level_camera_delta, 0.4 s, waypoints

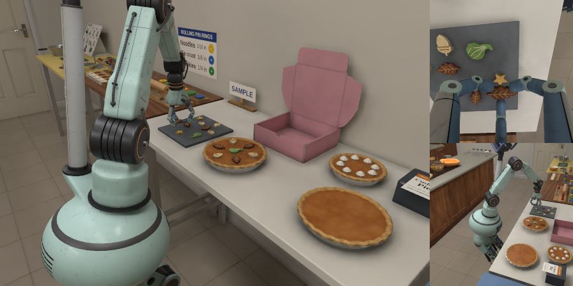R -154 500 1187, 0 100 2, -100 1 -5, 30, tips 0 -22 132, 20 11 132, -21 11 132. Base. Camera 564, 0 45 89, 100 1 0

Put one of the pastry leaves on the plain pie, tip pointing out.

R592500386499525500485t500501499i498499500m503498499 B500500500
